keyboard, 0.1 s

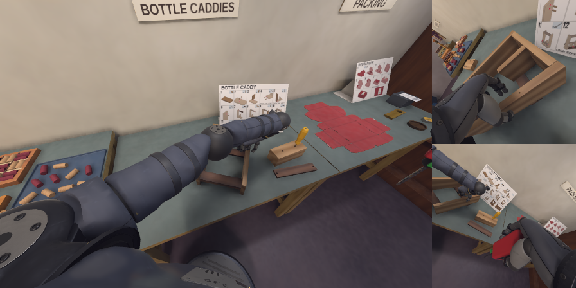R 480 215 194, 0 100 0, -15 0 99, 32, tips -5 22 121, 22 66 124, 5 72 125, -12 76 122, -27 68 109. L 156 546 472, 4 100 -5, 97 -5 -24, 42, tips 15 -18 124, 23 -75 125, 6 -75 125, -10 -40 66, -21 -39 60. Base. Head 20 47. Camera 651, 0 73 68, 100 0 0

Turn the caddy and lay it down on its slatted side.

R> x15 L> r10 e1
